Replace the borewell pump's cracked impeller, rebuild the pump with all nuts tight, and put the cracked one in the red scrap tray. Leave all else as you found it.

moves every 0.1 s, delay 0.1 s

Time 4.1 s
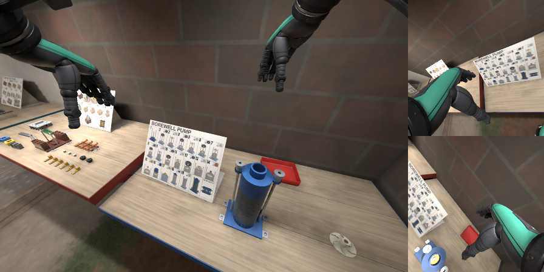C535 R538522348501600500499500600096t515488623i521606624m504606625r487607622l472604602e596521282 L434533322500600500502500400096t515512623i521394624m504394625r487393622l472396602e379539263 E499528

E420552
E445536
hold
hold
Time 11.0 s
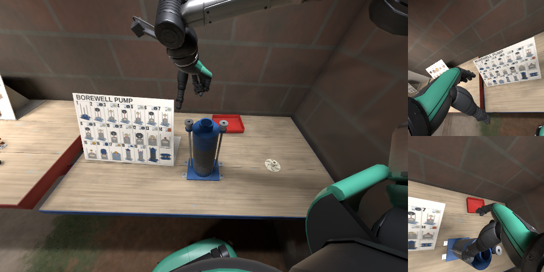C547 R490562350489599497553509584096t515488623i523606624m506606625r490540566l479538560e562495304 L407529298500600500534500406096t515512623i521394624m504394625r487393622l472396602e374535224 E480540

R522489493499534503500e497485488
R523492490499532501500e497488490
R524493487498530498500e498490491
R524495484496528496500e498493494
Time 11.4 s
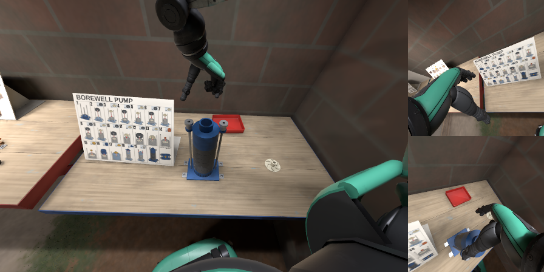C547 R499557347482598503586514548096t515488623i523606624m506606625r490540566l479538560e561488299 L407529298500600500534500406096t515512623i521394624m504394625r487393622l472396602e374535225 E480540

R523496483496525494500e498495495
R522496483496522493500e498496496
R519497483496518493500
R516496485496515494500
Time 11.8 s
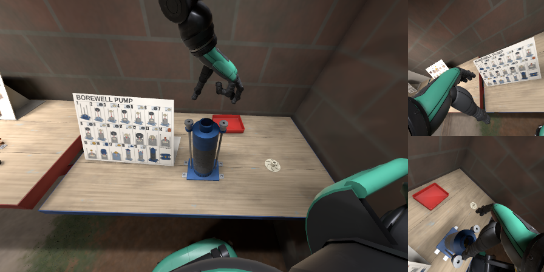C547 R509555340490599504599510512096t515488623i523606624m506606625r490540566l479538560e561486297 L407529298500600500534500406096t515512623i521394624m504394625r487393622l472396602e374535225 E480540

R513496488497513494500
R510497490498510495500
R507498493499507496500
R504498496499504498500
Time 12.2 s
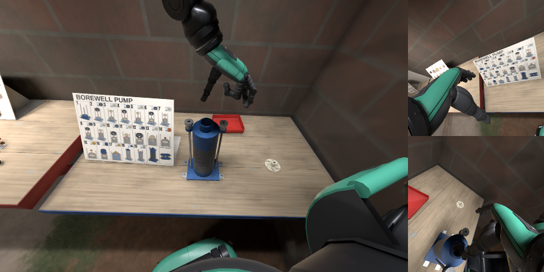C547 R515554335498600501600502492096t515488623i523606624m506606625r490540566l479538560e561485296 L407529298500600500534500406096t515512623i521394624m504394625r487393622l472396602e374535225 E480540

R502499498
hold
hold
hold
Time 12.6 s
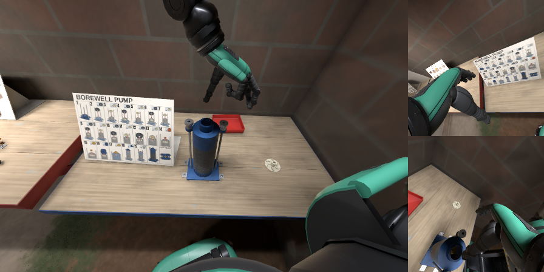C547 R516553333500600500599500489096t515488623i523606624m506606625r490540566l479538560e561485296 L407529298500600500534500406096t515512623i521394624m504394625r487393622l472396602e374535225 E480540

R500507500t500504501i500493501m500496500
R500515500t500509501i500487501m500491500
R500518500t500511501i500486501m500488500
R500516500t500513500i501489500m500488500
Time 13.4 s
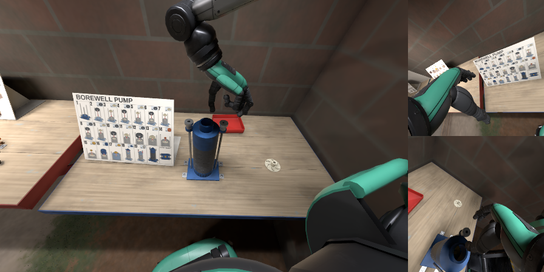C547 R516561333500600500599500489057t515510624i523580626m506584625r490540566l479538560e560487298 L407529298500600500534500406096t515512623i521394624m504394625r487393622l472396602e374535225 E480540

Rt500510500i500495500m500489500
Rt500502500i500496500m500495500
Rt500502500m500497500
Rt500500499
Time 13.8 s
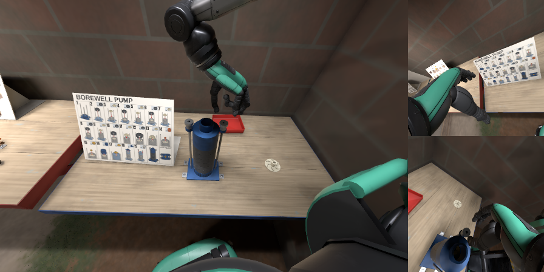C547 R516561333501600500599499489037t515520624i524572626m506572625r490540566l479538560e560487298 L407529298500600500534500406096t515512623i521394624m504394625r487393622l472396602e374535224 E480540

R500502500t500511498i500494498m500494498r500500499l500501498
R501513500t500501500i500499500m500499500r499500500l500501500
R501524501t501510499i499495499m500495499r500500499l500500499
R501527501t500497501i500503501m501502501r500500501l500500501
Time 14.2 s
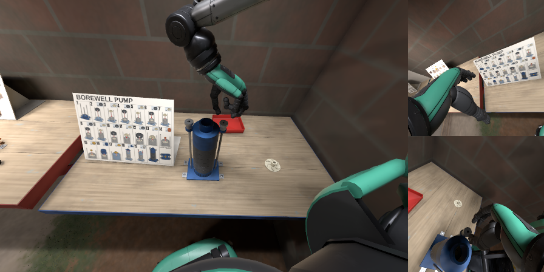C547 R516564334501600500599499489029t515525624i524569625m506569625r490540566l479539559e559487299 L407529298500600500534500406096t515512623i521394624m504394625r487393622l472396602e374535225 E480540

R500523500500500501500e496505506
R500514499m500503501
R500507499
hold
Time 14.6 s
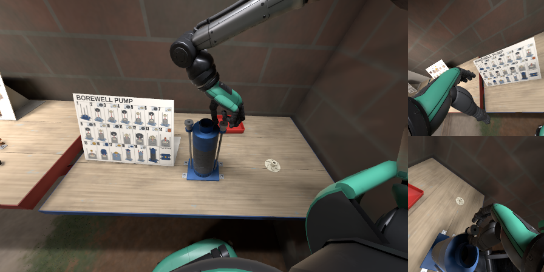C547 R516573334500600500599500489032t515523624i524571626m506570625r490540566l478539560e558490301 L407529298500600500534500406096t515512623i521394624m504394625r487393622l472396602e374535224 E480540

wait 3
Rt499499500
hold
hold
R500499499500499500500t500505500i500494500m500495500
R500499499500498500500t500509500
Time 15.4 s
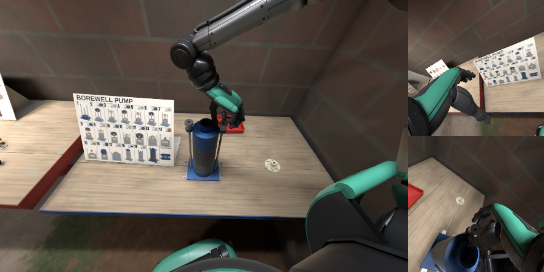C547 R516573334500600500599500489032t515524624i524571626m506570626r490540566l478539560e558490302 L407529298500600500534500406096t515512623i521394624m504394625r487393622l472396602e374535224 E480540

R500499499500498500500t500504500i500494500m500494500
R500500499500497500500t500498500i500494500m500494500
R501500499500492500500t500505499i500497499m500497499r500500499
R500500500500483500500t501518495i499493497m500493496r500500497l501500498
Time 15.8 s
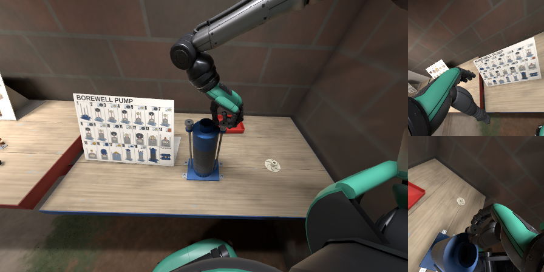C547 R516573333500600500600500496022t516526625i524563626m506564626r490540566l478539560e559490301 L407529298500600500534500406096t515512623i521394624m504394625r487393622l472396602e374535224 E480540

R500501500499466500500t502528491i498489496m500490495
R500500499499450500500t502530489i498488496m500489495r500500497l501500497e535511500
R501500499500442501500t501525491i498490497m500490496r500500497e552523502
R501500500500440502500t500526490i498488496m499488495r500500497l501500497e561535502
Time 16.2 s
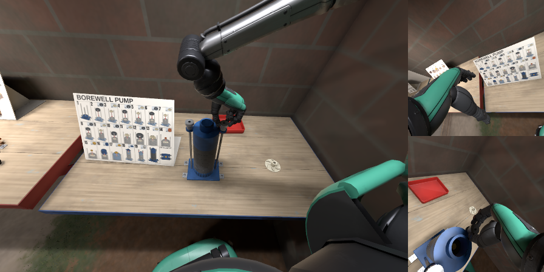C547 R516573333501600499589500546019t517530624i524563625m506565625r490540563l479539557e566491301 L407529298501600500534499406096t515512623i521394624m504394625r487393622l472396602e374535224 E480540

R501500499500439502500r500500497e564542495
R500500499500439501500r500500497l500500498e566550488
R500500499501439501500r500501497l500500498e564556479
R500499500501440502500
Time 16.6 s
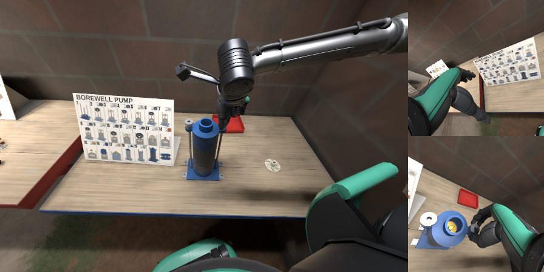C547 R516573333501600499522501598018t517530624i524563625m505564625r490540559l479539554e591507299 L407529298500600500534500406096t515512623i521394624m504394625r487393622l472396602e374535225 E480540

R500499500500442502500t499526490m500487495r500501498l500501498
R500499500500444501500
R499499500500446502500
R499499501500448502500r499501499l500501499
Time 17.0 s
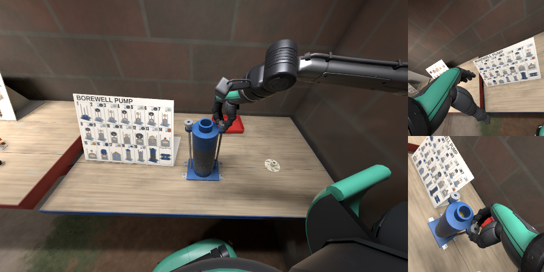C547 R516573333502600499444502583018t516530624i524562625m505565625r490541557l479540552e609526288 L407529298500600500534500406096t515512623i521394624m504394625r487393622l472396602e373535224 E480540

R500498501500449502500
R499498501500448502500
R499498502500447502500r500502499l500501499
R499498502499444502500
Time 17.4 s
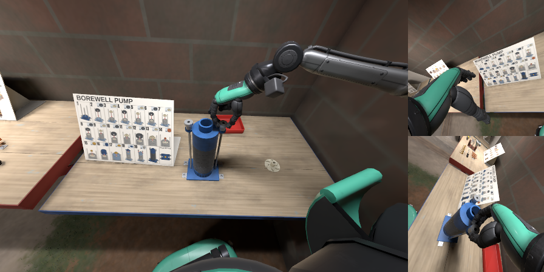C547 R516573333502600500403502523018t516529624i524562625m505564625r490542556l478541551e611530285 L407529298500600500534500406096t515512623i521394624m504394625r487393622l472396602e373535224 E480540

R499498502499441501500
R498499501499439501500
R498499501499439501500t497527489m501489495
R498498502499439500500
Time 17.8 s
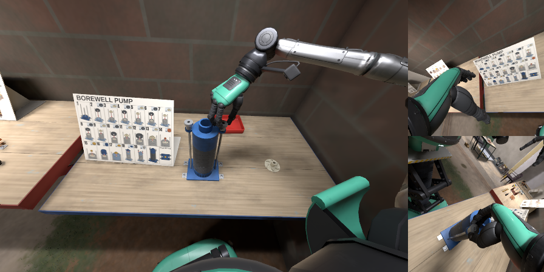C547 R516574333500600500418500443018t517529624i524562625m505564625r490543556l478542551e601526297 L407529298500600500534500406096t515512623i521394624m504394625r487393622l472396602e373535224 E480540

R498498502500439500500e453491531
R498498501500440500500e453486525
R498498501500440500500
R498498500500439499500e459491516
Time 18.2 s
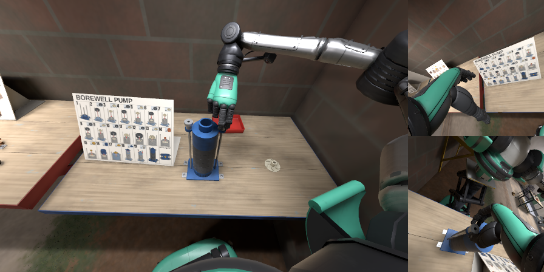C547 R516573333499600500490500400018t516530624i524563625m506565625r490543556l478542551e584522309 L407529298500600500534500406096t515512623i521394624m504394625r487393622l472396602e373535224 E480540

R497498500500439499500t498525490m500486494e465485509
R498498499500439499500e471475502
R498498499499445499500e478472497
R499498499499466499500
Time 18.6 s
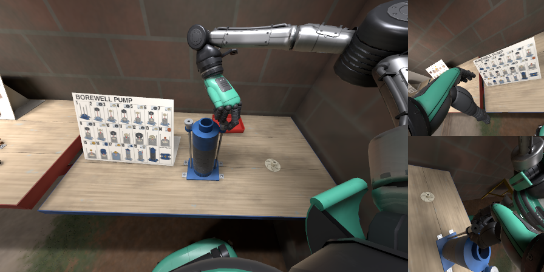C547 R516573333499600500570501428018t515530624i524563625m506566625r490543556l478542551e570516313 L407529298500600500534499406096t515512623i521394624m504394625r487393622l472396602e374535224 E480540

hold
R500499498500498500500
hold
hold
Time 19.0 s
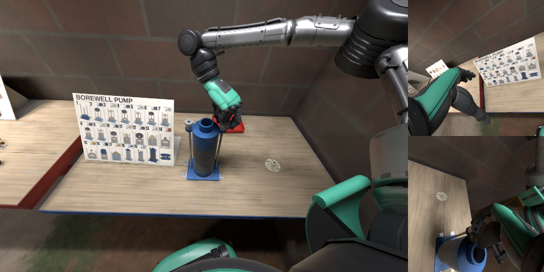C547 R516573333500600499583500444018t514530624i524562625m506565625r490543556l478542551e567512312 L407529298500600500534499406096t515512623i521394624m504394625r487393622l472396602e374535224 E480540

R499498498t500518494i499492498m499490496
R499497497500504500500t500505499i500498499m500497499
R499497497500514500500t500499500i500501500m500501500
R499497498500525500500t500499500i499501500e504500499
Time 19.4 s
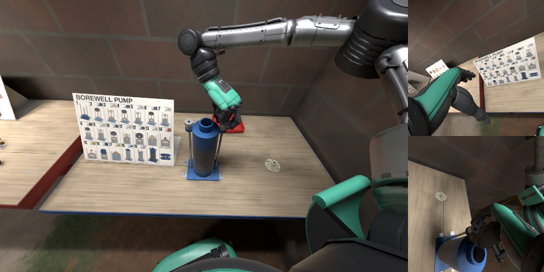C547 R516573333500600499580500440021t515529624i525563625m506566626r490543556l478542551e567512312 L407529298500600500534499406096t515512623i521394624m504394625r487393622l472396602e374535224 E480540

R499497498500540499500t500499500i499502500m500502500
R499498499500552499500t500499500i499502500m500502500e517504496
R500500499500558499500t500497500i500503500m500503500
R501499500500559500500t500497499e533504489
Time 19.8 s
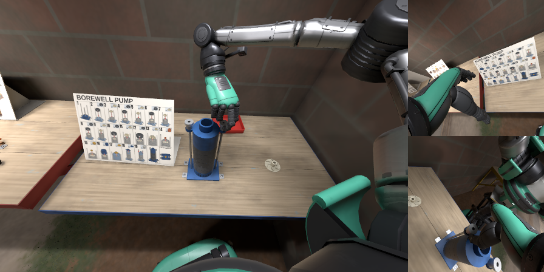C547 R516572333500600500532500405026t514526624i524566625m506569626r490543556l478542551e571513312 L407529298500600500534500406096t515512623i521394624m504394625r487393622l472396602e374535225 E480540

R501499500500559500500t500498499i500501500m500501500e541510485
R501499499500559500500t500499500r500499502l500499501e546519482
R500500498500559500500i500501500r500498506l501498505
R500499499500559500500t501500501m500499500r500498504l501498504
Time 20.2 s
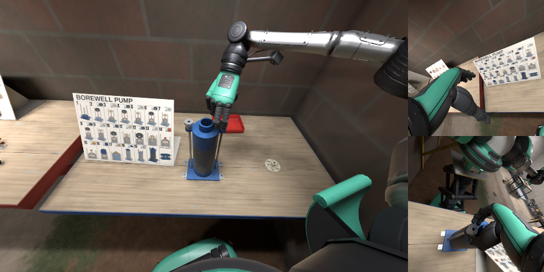C547 R516572333501600500450500413030t514524624i524568625m506570626r490543557l478541551e586518307 L407529298500600500534499406096t515512623i521394624m504394625r487393622l472396602e374535225 E480540

R500500499500559500500r500498506l501499505
R500500499501558500500r500499505l500499504
R499500499501556500500m500501500
R499500500501554500500e525515471
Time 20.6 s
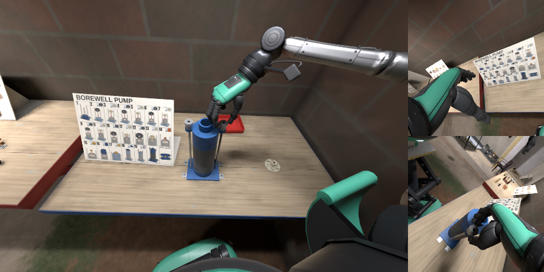C547 R516572333501600500402501480029t515524625i524569626m507567625r490540564l478539558e604525294 L407529298500600500534500406096t515512623i521394624m504394625r487393622l472396602e374535225 E480540

R499500500500553500500
R499500500500552500500m500502500
R499500500500551500500m500501500l501500501
R500500500501551499500
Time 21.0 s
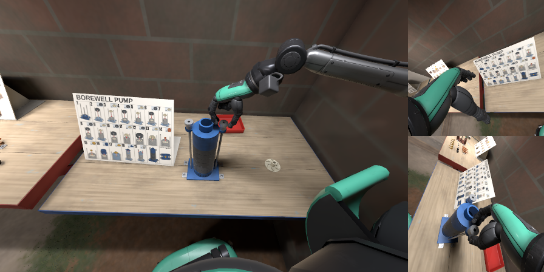C547 R516572333500600499415501552029t515524625i524567625m507570625r490540565l478539558e612530284 L407529298500600500534500406096t515512623i521394624m504394625r487393622l472396602e374535225 E480540

R500500500501552499500m500499500
R500501501500555498500r500500501
R500500501500558498500
R501500501500560498500
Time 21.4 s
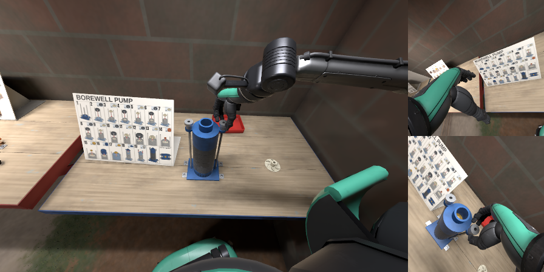C547 R516572333499600499485501599030t515524625i524569625m507569625r490540566l479539559e604522292 L407529298500600500534500406096t515512623i521394624m504394625r487393622l472396602e374535225 E480540

R501500501500560498500
R501500501500559497500e443469532
R501500501500559497500e444475526
R501501500500559497500e447474517
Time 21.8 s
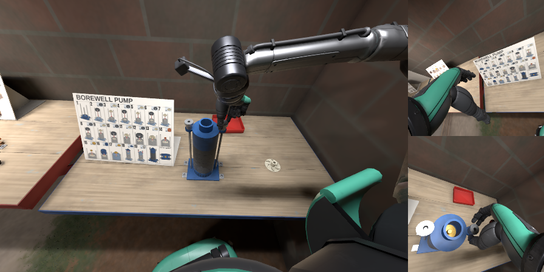C547 R516572333499600500555501583030t515524625i524569625m507569625r490540566l479539559e589512303 L407529298500600500534500406096t515512623i521394624m504394625r487393622l472396602e374535225 E480540

R501501499499552498500e454472507
R500499499500531498500
hold
R501500499499502499500
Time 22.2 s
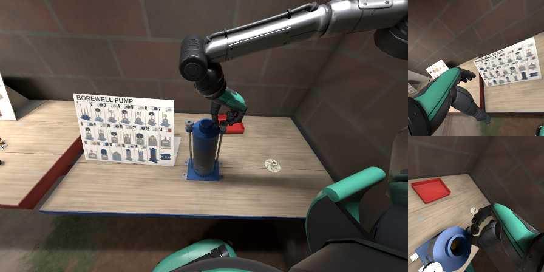C547 R516573333500600500592500539030t515524625i524569625m507569625r490540566l479539559e573503307 L407529298500600500534500406096t515512623i521394624m504394625r487393622l472396602e374535224 E480540

hold
hold
R500500500500498500500t500505500i500496500m500496500
Rt500506500i500495500m500495500
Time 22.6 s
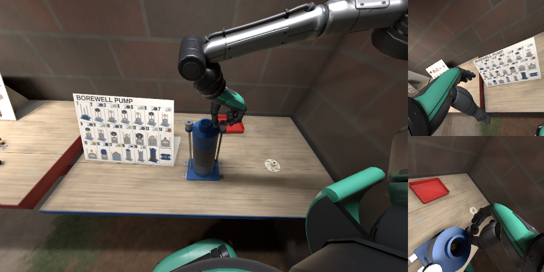C547 R516573333500600500593500538030t515524625i524569625m507569625r490540566l479539559e572503307 L407529298500600500534500406096t515512623i521394624m504394625r487393622l472396602e374535224 E480540

R500499499500498500500t500506500i500494500m500495500
R500499500500496500500t500500499i500495500m500498500
R501500500500491500500t501511497i499495498m499495498r500500499l500500499
R500500500500484500500t502522493i498491497m499491496r500500497l500500498e510498495
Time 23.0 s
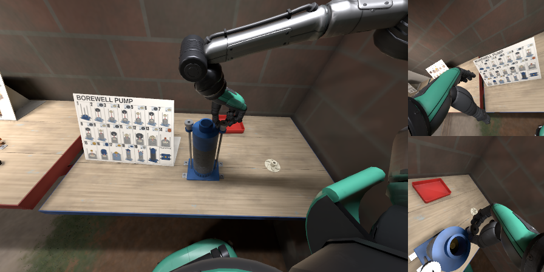C547 R516573333500600500590500543023t515526625i524564626m507565626r490540566l479539559e572503307 L407529298500600500534500406096t515512623i521394624m504394625r487393622l472396602e374535224 E480540

R500500499500467500500t503530489i498488495m499488494l501500497
R500499499500451501500t502529489r500500497e539506484
R501499499500442501500t501528490i498488496m500487495r500500497l501501497
R500499499500440501500t500527490r500500497
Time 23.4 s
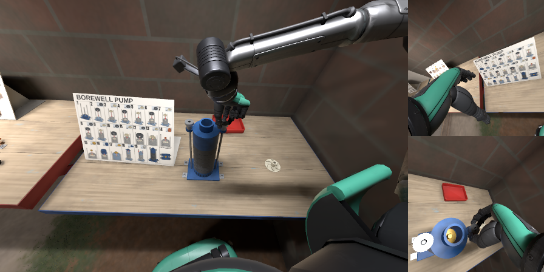C547 R516573333500600499556500583018t517530624i524563625m505564625r490540562l479539556e582504303 L407529298501600500534500406096t515512623i521394624m504394625r487393622l472396602e374535224 E480540

R500499499500440501500r500500497l500500498
R500499499500440501500r500501497l500500498
R500499499500442502500
R499499499500444502500
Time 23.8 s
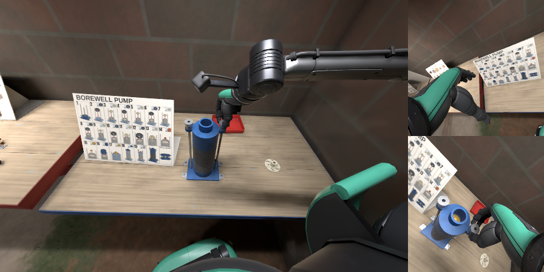C547 R516573333501600499465501594018t516530624i524563625m506565625r490541558l479540553e607523289 L407529298500600500534500406096t515512623i521394624m504394625r487393622l472396602e374535224 E480540

R499498500500446502500t500526490m500486494r500501498l500501498
R499498500500448502500
R499498500500448502500
R499498501500448501500r499501499l500501499
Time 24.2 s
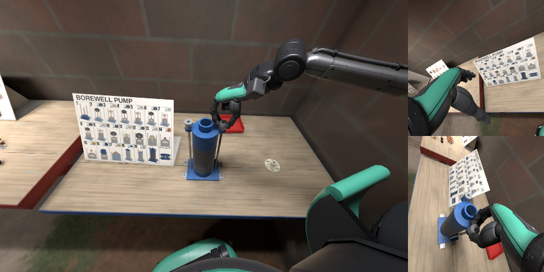C547 R516573333501600499410501544018t515530624i524562625m506565625r490542557l479541551e612530284 L407529298500600500534500406096t515512623i521394624m504394625r487393622l472396602e373535224 E480540

R499498501500447501500
R499498501500444501500
R498498501500441501500
R498498500500440501500
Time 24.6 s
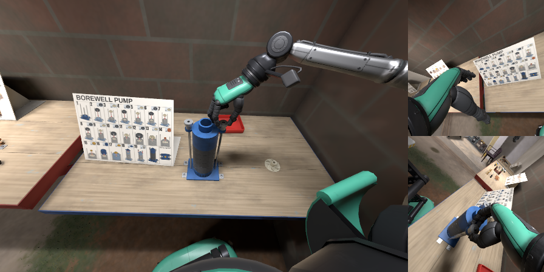C547 R516573333501600500403501478019t516529624i524562625m506564625r490543556l478542551e607527291 L407529298500600500534500406096t515512623i521394624m504394625r487393622l472396602e373535225 E480540

R498498500499440501500t499528489
R498498500499440500500
R498497500500440500500e454492530
R498497500500439500500e454488524
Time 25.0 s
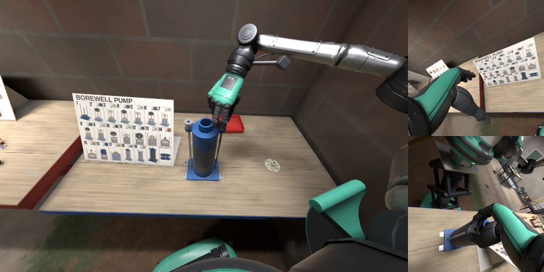C547 R516573333499600500453500412018t516529624i524562625m506564625r490543556l478542551e592524304 L407529298500600500534500406096t515512623i521394624m504394625r487393622l472396602e373535224 E480540

R498498500500439499500
R498498500500440499500e461489514
R498498499500440499500e466483508
R498498499501440499500t498527490e471473501
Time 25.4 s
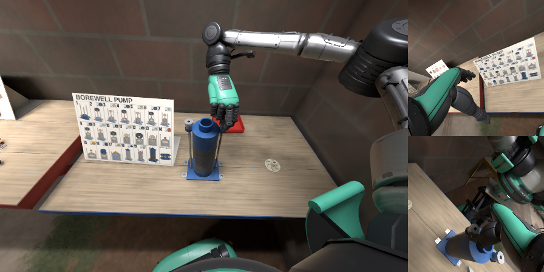C547 R516573333499600499536500407018t517530624i524563625m506565625r490543556l478542551e575520312 L407529298500600500534500406096t515512623i521394624m504394625r487393622l472396602e374535224 E480540

R499498499501447499500e480474497
R499498499500468499500
R500498499500488498500
hold
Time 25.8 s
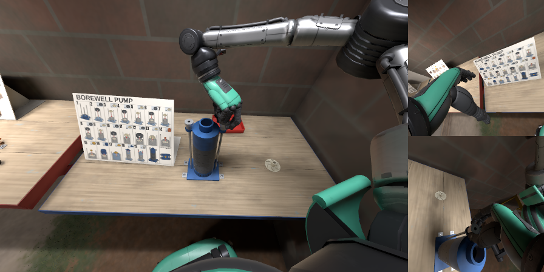C547 R516573333499600499582500443018t516530624i524563625m506565625r490543556l478542551e568512313 L407529298500600500534500406096t515512623i521394624m504394625r487393622l472396602e374535224 E480540

hold
R500498498501501499500t498518494i498492497m500491496
R500497498501504499500t500504499i500498499m500498499
R500497498500513499500t500499500i500501500m500501500
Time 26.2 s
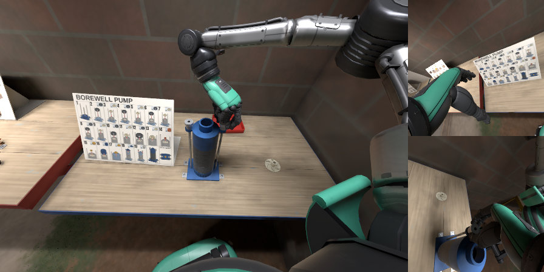C547 R516573333500600500582500443019t515529624i524563625m506565625r490543556l478542551e567512312 L407529298500600500534499406096t515512623i521394624m504394625r487393622l472396602e374535224 E480540

R500497499500525499500t500499500i500501500m500501500e503500499
R500497499501540499500t500499500i500502500m500501500
R500498499501551499500t500499500i500502500m500502500e517503496
R501499500500557499500t500496500i500503500m500504500
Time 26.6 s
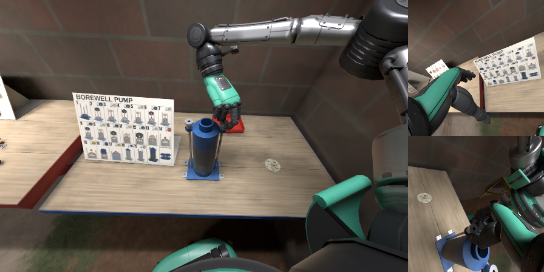C547 R516572333500600500550500414024t515527625i525566625m506567625r490543556l478542551e569512312 L407529298500600500534500406096t515512623i521394624m504394625r487393622l472396602e374535225 E480540

R501499500500559500500i499503500m500502500e531504490
R501500499500559500500i500502500r500499502l500499501e540512486
R500500499500559500500i500501500r500499504l500499503
R501500499500559500500t500501500l501498506e548522477
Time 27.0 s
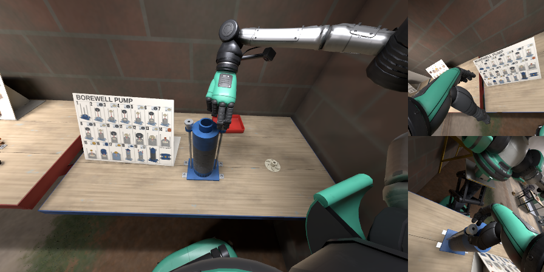C547 R516572333501600500469500405030t515523625i524569625m506569625r490542557l478541551e582515308 L407529298500600500534500406096t515512623i521394624m504394625r487393622l472396602e374535224 E480540

R501499499500559500500r500499506
R501500499500558500500l500500502
R500500499500558500500i499500500r500499505l500500502e539515465
R499500499501558500500r500500502l501499502
